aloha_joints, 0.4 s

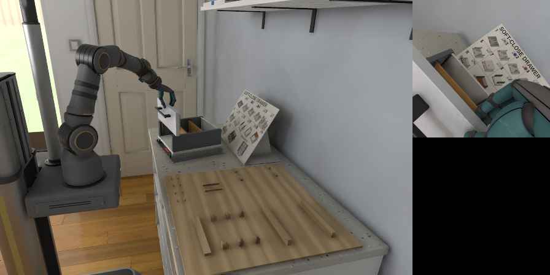R joints -31 14 25 96 -44 48 65, 404 352 249, 4 0 -100, 98 21 4, 11, tips 13 27 104, 17 50 105, 4 50 105. Torso joints 495. Base. Camera 250 -988 627, 23 90 -37, 97 -24 2
[-0.545, 0.242, 0.441, 1.684, -0.766, 0.846, 1.140, 0.13, 0.013, 0.027, 0.104, 0.017, 0.050, 0.105, 0.004, 0.050, 0.105, 0.495, 0.000, 0.000, 0.000]

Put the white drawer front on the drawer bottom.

[-0.584, 0.311, 0.513, 1.648, -0.853, 0.898, 1.258, 0.00, 0.013, 0.046, 0.097, 0.017, 0.039, 0.101, 0.003, 0.040, 0.100, 0.495, 0.000, 0.000, 0.000]
